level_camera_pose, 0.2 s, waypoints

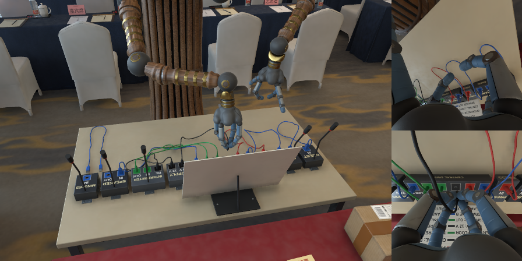R 145 847 1037, 5 97 -25, 83 -18 -54, 7, tips 0 -13 178, 14 1 178, 1 13 177, -13 -1 178. L 362 793 1343, -9 100 -1, 91 9 39, 24, tips 0 22 163, 146 0 157, 0 -22 163, -146 0 157. Base. Camera 965, 0 60 80, 100 0 0
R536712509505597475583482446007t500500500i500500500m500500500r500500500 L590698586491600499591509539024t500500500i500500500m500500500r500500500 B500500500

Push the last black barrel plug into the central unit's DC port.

R536715507505597475583482447000t500514492i479499487m499480488r522501486 L600700586497600500597503526024t500500499
